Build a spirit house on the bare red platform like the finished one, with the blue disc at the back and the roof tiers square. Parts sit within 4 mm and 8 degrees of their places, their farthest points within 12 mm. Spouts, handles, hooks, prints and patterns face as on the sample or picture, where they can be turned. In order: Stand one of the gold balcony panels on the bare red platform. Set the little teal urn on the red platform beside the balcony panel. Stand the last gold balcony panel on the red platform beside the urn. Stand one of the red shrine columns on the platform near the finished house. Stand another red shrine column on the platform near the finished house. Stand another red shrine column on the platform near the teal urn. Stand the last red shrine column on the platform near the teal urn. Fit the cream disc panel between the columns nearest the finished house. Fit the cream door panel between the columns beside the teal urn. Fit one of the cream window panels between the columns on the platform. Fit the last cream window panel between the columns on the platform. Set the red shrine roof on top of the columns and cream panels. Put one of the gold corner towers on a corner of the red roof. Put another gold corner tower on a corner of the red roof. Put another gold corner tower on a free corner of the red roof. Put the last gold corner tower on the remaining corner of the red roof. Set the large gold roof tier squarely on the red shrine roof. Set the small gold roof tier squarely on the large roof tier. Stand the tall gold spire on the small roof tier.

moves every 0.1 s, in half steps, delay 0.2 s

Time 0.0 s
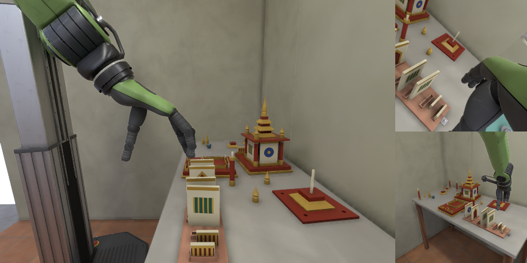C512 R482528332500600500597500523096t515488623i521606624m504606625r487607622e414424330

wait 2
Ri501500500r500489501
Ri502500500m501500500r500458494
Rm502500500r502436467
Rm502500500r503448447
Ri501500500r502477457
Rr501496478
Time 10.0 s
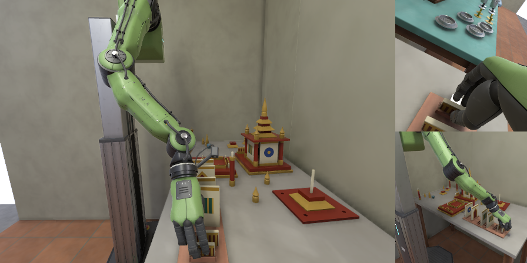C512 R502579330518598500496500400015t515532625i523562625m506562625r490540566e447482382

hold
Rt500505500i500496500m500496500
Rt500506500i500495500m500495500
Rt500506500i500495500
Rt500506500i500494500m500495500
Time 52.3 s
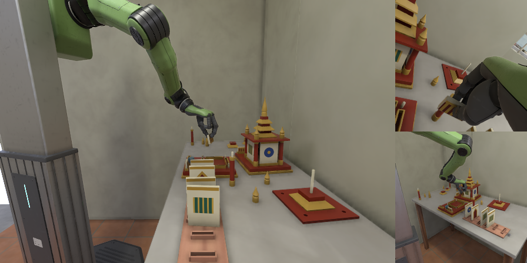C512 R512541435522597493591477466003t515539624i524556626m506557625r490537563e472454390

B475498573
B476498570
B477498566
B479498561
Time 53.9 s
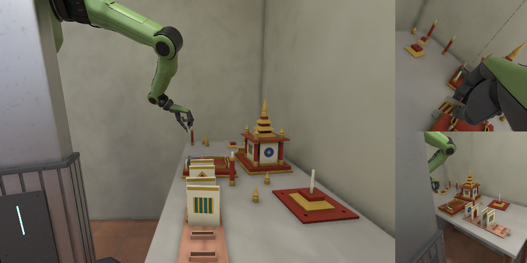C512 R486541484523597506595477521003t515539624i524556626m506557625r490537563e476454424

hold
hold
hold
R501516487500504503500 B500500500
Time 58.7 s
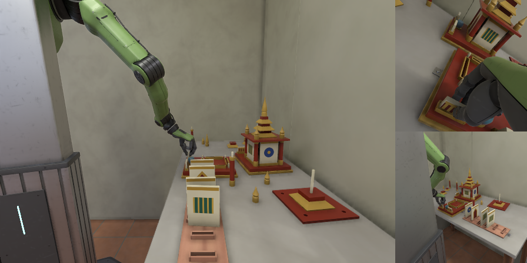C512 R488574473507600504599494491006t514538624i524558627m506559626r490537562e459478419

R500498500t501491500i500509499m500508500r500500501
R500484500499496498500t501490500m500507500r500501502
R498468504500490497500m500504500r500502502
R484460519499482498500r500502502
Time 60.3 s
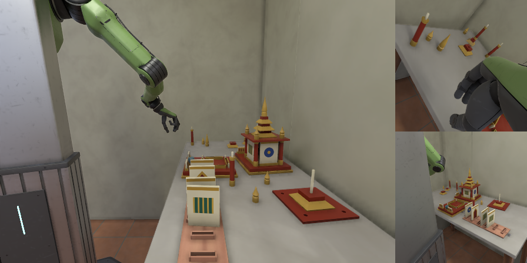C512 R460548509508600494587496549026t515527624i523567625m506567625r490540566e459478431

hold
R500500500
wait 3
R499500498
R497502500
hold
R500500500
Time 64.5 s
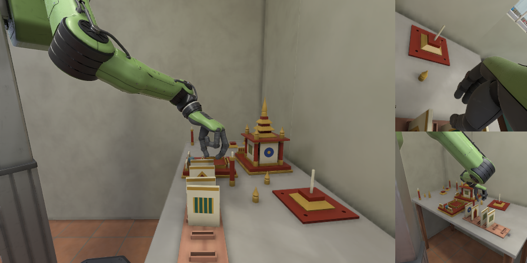C512 R513547383499599490589496455026t515527624i523567625m506567625r490540566e447479342

hold
hold
hold
R510500515502496499500t500495500i500504500m500504500
R526500533503490500500
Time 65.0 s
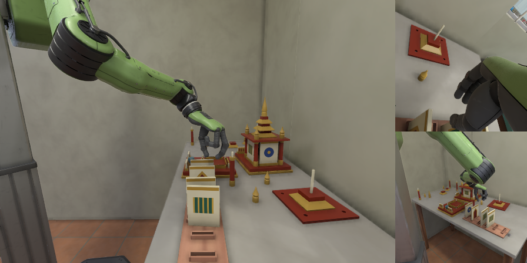C512 R513547383499599490589496455026t515527624i523567625m506567625r490540566e447479342

R540500552504484502500
R548500567506480501500
R553498578507476500500
R553498580507474500500
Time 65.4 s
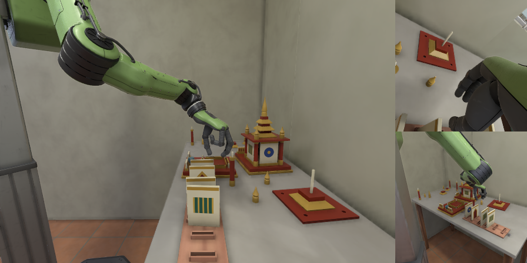C512 R519547392499600492593498463034t514522624i523571625m506571625r490540566e449483350

R549500575506474498500
R543502567506476498500
R531510549503480498500
R517514530503486498500
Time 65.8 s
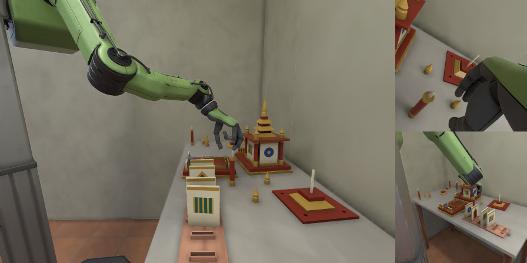C512 R530547409501600497598499481034t515522624i523571625m506571625r490540566e454487364

R507510513502492499500
hold
hold
R499520498501498502500
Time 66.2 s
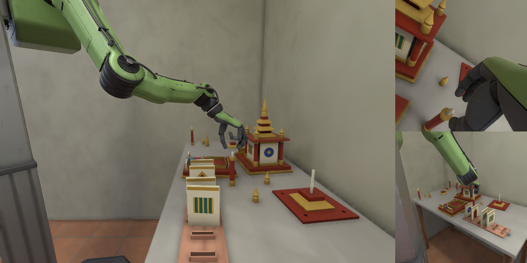C512 R534549415502600498600498491034t515522624i523571625m506571625r490540566e454488368

R500538500501494502500
R498546501503492500500
R500546500503492500500
R499538498501494502500
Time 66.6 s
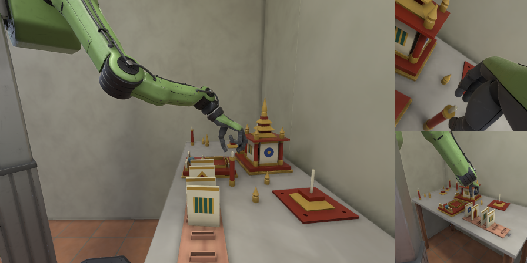C512 R534555415501600499600499493034t515522624i523571625m506571625r490540566e453489370

R500530500501496502500
R500526500500496500500
R500522500500496500500
R500512500
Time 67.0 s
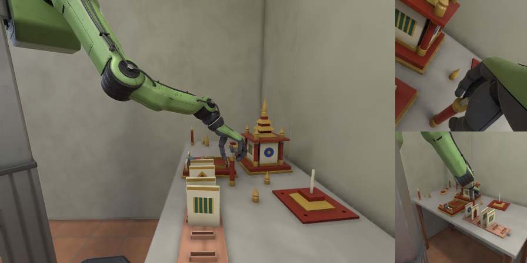C512 R534563415500600500600500498034t515522624i523571625m506571625r490540566e453490373

hold
hold
Rt500503500i500496500m500496500
Rt500511500i500489500m500489500
Ri500489500m500489500
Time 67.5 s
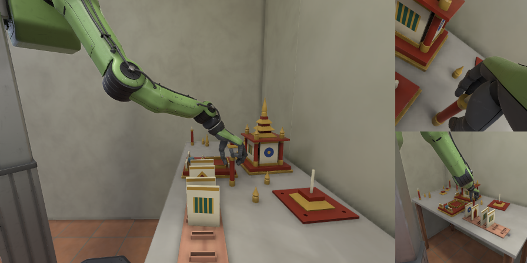C512 R534565415500600500600500499033t515523624i523571625m506570625r490540566e453490374

Rt500510500i500495500m500495500
Rt500502500i500495500m500496500
Rt501499500i500498500m500499500
Rt501505498i499494498m500496498r500500498
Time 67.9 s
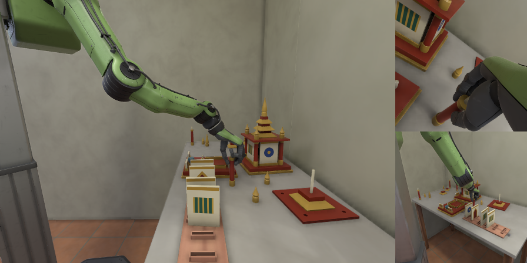C512 R534565415500600500600500499014t515533624i523562626m506561625r490540566e453490374

Rt502513495i499494497m500494497r500500497
Rt501510497i499496498m500496498
Rt501510498i499495499m500495499r500500497
Rr500500497
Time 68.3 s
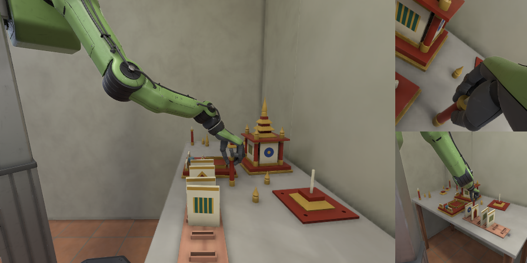C512 R534565415500600500600500499011t515533623i523560625m506559624r490540563e453490374

hold
Rr500500497
Rt501509497r500498501
Rr500498501
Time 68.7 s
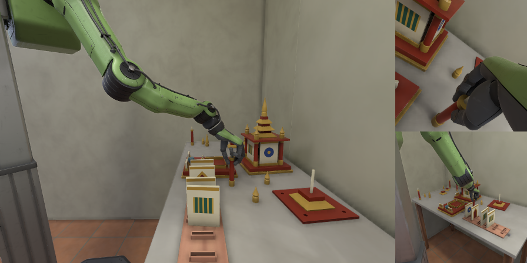C512 R534565415500600500600500499011t515533624i523559626m507559625r490540560e453490374

hold
Rr500499501
Rr500499502
hold
hold
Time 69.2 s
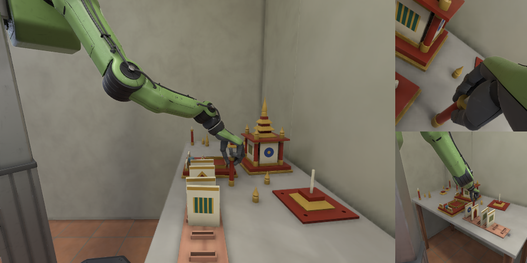C512 R534565415500600500600500499011t515533624i523559626m507558625r490537563e453490374

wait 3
R500484500500502500500
R499470506499504498500
R501462529499496498500
R502458555499488498500
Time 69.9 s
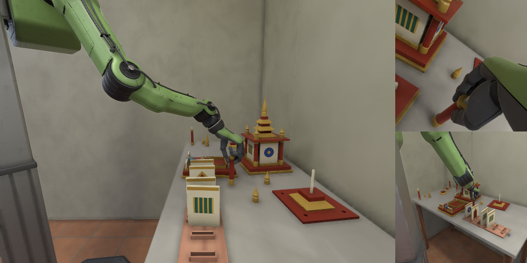C512 R534561416500600500600500498011t515533624i523559626m507558625r490537563e453490372

R505454575499484498500
R505454585500482500500
R504454581500484500500
R503458566500488500500
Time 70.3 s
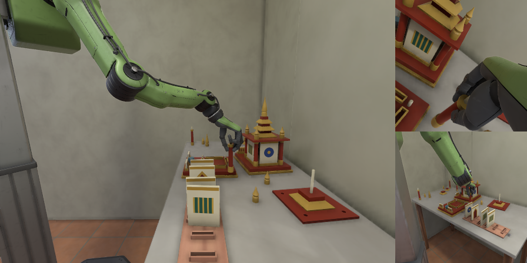C512 R535551432501600500599499510011t515533624i523559626m507558625r490537563e454491379

R501474549503492500500
R500496534503492500500
R500516517
R501522504500496500500
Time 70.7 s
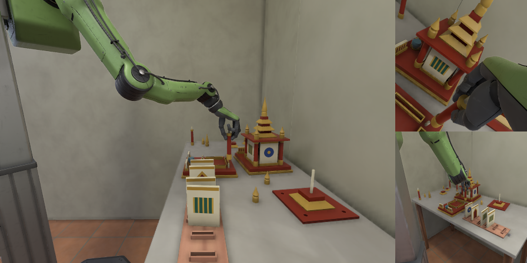C512 R535547441501600500599499516011t515533624i523559626m507558625r490537563e456490387

R499516498
hold
hold
hold
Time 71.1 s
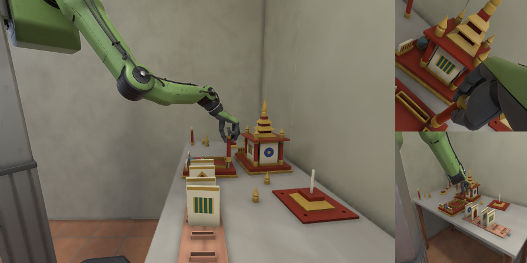C512 R535550442501600500598499518011t515533624i523559626m507558625r490537563e456491388

R500504503
R501510502502498499500
R501512502
R500510500
R498510501
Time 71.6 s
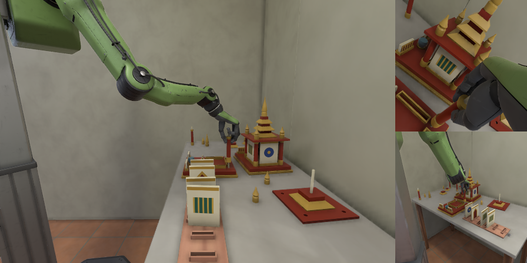C512 R536552442502600501598498519011t515533624i523559626m507558625r490537563e455491388

R498510501500498500500
hold
R500502500
hold
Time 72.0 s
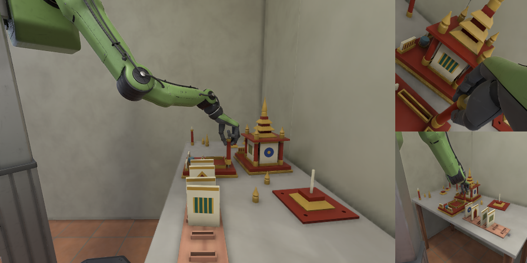C512 R536554442502600501598498520011t515533624i523559626m507558625r490537563e455491389

hold
R500508497
R500514497
R499516498500498500500
R499518498
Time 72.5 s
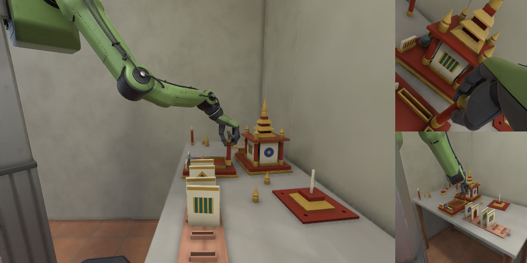C512 R536555442502600501598498520011t515533624i523559626m507558625r490537563e455491389

R500520497500498500500
R502518499
R500510500
R499508498498500501500
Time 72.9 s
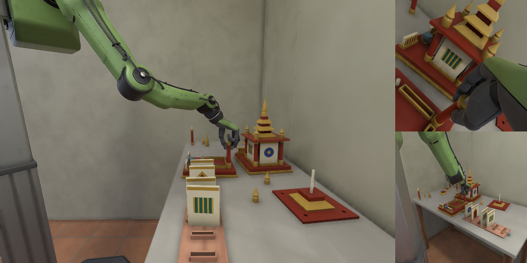C512 R536558442502600502598498522011t515533624i523559625m507558625r490537563e455491390

hold
hold
R499504498500500500500t500505499i500497499m500498499r500499500
R500500500t500501500i500500501m500500501r500500501
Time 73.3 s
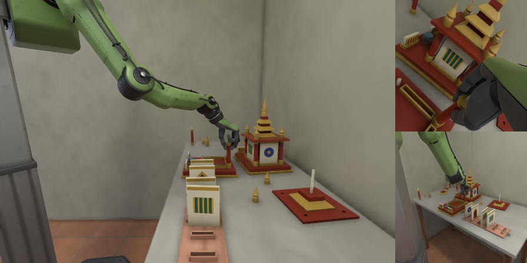C512 R536558442502600501598498522011t515533624i523559625m507558625r490537563e456491391

Rt500498500i500502500m500501500r500501500
Rt500497500i500503500m500503500r500501500
Rt500496499i500504499m500504499
R500496500t500492500i500509500m500511500r500500501
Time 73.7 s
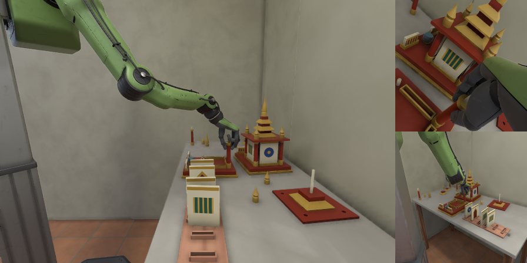C512 R536558442502600501598498522015t515531624i524561626m507560625r490538563e455491390

R500482500i500509500r500501502
R500466503499502498500i500506500r500502502
R488454518500500500500
R476454539500494503500r500501501
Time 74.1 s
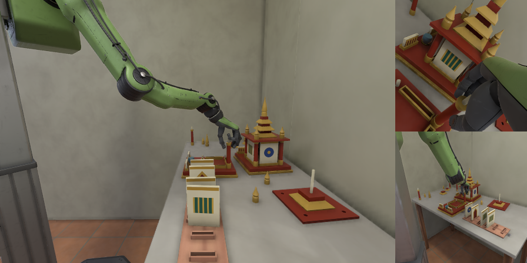C512 R536555442502600501598498521032t515524624i524570626m507570625r490539565e455491389

R463472561498484504500
R453488578498478504500
R447498587501474504500
R447500587500472503500
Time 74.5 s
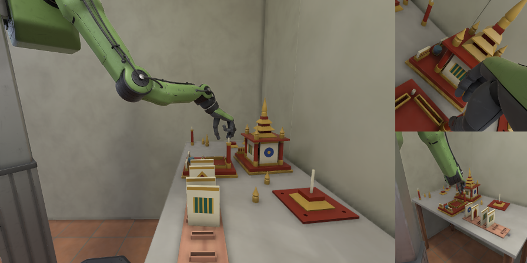C512 R528548454500600500595500531033t515523624i524571625m507571625r490540566e452492394

R447502585501472502500
R448500582501472502500
R452500571500476500500
R462498560502480499500
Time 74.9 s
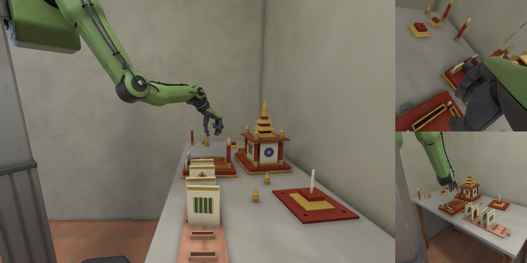C512 R517548472498600500586502551033t515523624i524571625m507571625r490540566e447493405

R471498545502486499500
R479500530502490499500
R489500515
R495500506500498500500
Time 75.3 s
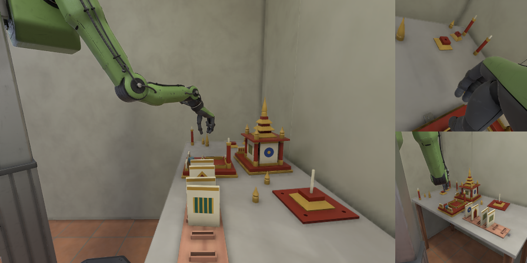C512 R510548482499600501579501561033t515523624i524571625m507571625r490540566e444493411

hold
hold
hold
B508500504
B521500512
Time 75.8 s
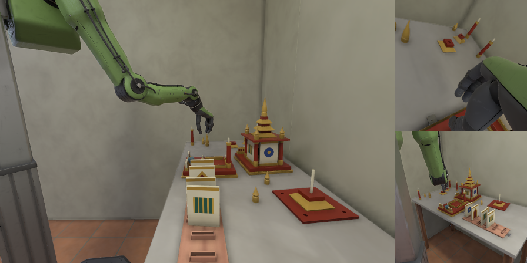C512 R510548483499600501579501562033t515523624i524571625m507571625r490540566e444493412

B535501520
R507506510 B546501527
B555501530
R502502506 B559502532
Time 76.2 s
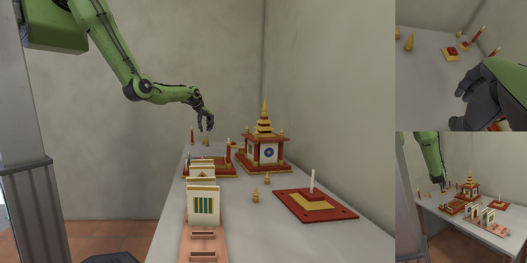C512 R514547501499600501575500566033t515523624i524571625m507571625r490540566e452493426

B559502533
B555502530
B548501525
B537501520
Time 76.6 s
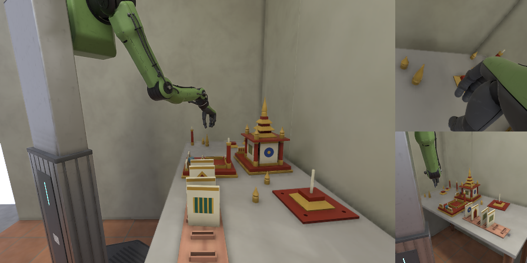C512 R519548536498600501569501573033t515523624i524571625m507571625r490540566e465493455

B524500513
R497496492 B510500505
hold
hold
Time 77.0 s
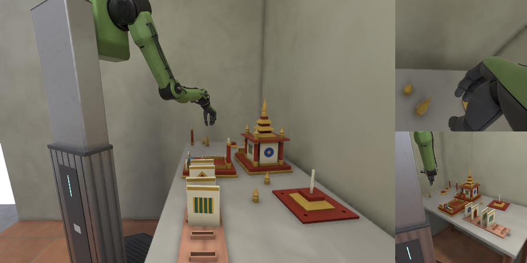C512 R521548551498600500566501576033t515523624i524571625m507571625r490540566e470493468

hold
hold
hold
R487500512500494500500t500499500
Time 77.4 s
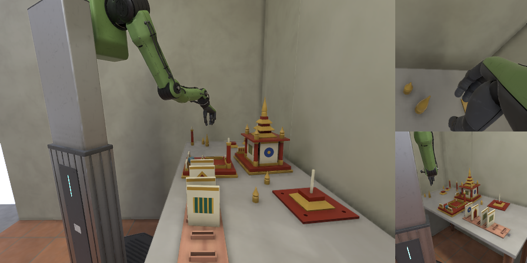C512 R521548550498600501566500575033t515523624i524571625m507571625r490540566e469493467

R466498522500488500500
R450496536498482501500
R435498549498476501500
R426500558499472498500
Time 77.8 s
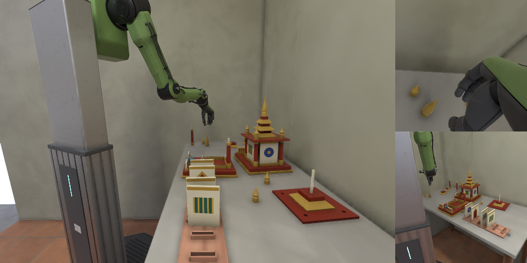C512 R514547555498600500559501581034t515522624i524571625m507571625r490540566e466493471

R422498559502470499500
R424498555502472499500
R431502545502476499500
R447510533500482500500
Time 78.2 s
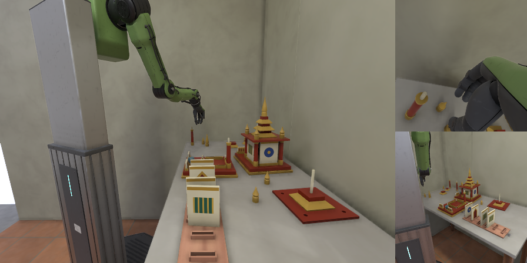C512 R498547567499600500541501591034t515522624i524571625m507571625r490540566e459491479

R466518522500488500500
R484514512
hold
hold
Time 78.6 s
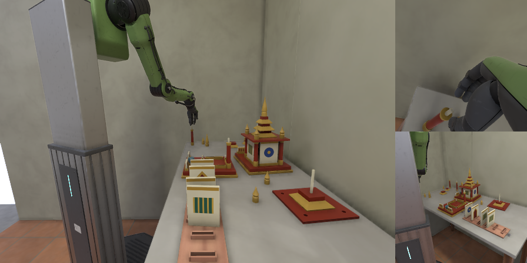C512 R490550572500600500532501595034t515522624i524571625m507571625r490540566e456490483

hold
hold
R499520498
R499538496500502500500
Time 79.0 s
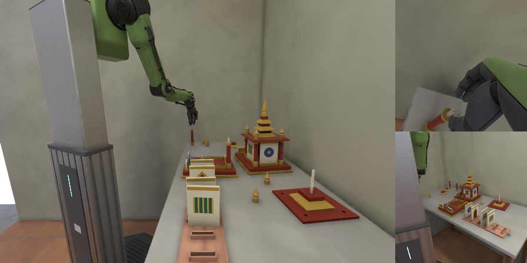C512 R490550572500600500532500595034t515522624i524571625m507571625r490540566e456490483

R499546496
R500546497
R500538500
R500530500
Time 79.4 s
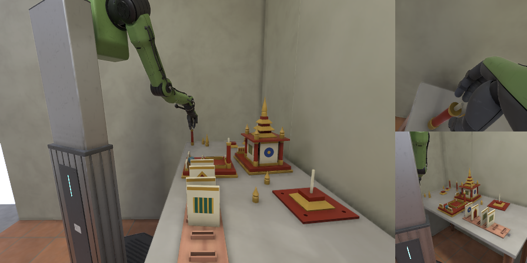C512 R490559571500600500533500595034t515522624i524571625m507571625r490540566e457489484

R500522500
R502518499
R500510500
R500504500500500500500
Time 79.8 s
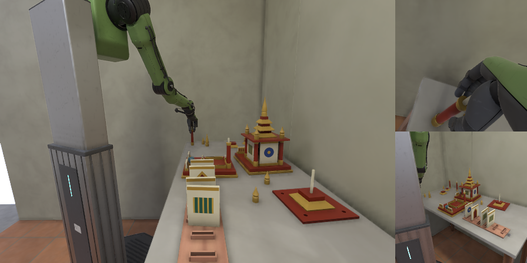C512 R490565571500600500533500594034t515522624i524571625m507571625r490540566e459487486

hold
hold
Rt500503500i500496500m500496500
Rt500511500i500488500m500488500
Ri500488500m500488500
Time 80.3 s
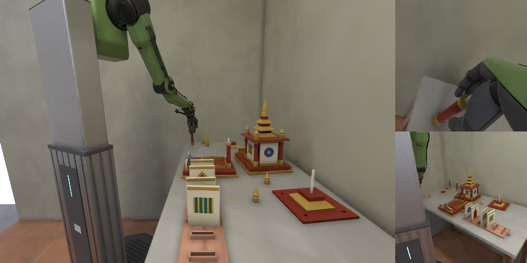C512 R490565571500600500533500594033t515523624i524570625m507570625r490540566e459487487

Rt500510501i500494500m500495500
Rt500502501i500496500m500497500
Rt500501499i500497499m500498499
Rt501506497i499493498m499494498r500501498
